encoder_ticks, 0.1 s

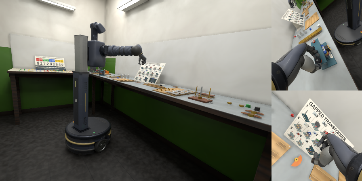R joints 89 89 -74 124 73 -75 44, 456 -395 1038, 0 0 -100, 99 -14 0, 14, tips 18 26 106, 17 67 108, 7 43 74, -10 40 66, -22 39 59. L joints 90 59 -98 50 132 -95 -107, 529 468 929, 0 -2 -100, 11 99 -2, 25, tips 15 -26 124, 23 -67 125, 6 -65 125, -10 -41 57, -22 -41 52. Torso joints 656. Base. Camera -883 -1252 1025, 81 55 -19, 57 -81 8
3063,3065,1208,3459,2882,1191,2546,14,18,26,106,17,67,108,7,43,74,-10,40,66,-22,39,59,3071,2725,931,2612,3546,969,833,25,15,-26,124,23,-67,125,6,-65,125,-10,-41,57,-22,-41,52,656,0,0,2048

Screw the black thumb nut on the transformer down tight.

3063,3066,1208,3460,2882,1191,2547,14,18,26,106,18,66,108,7,43,75,-10,40,66,-21,39,59,3074,2732,932,2622,3544,981,856,26,15,-25,124,23,-67,125,6,-65,125,-10,-42,56,-22,-41,52,656,0,0,2048
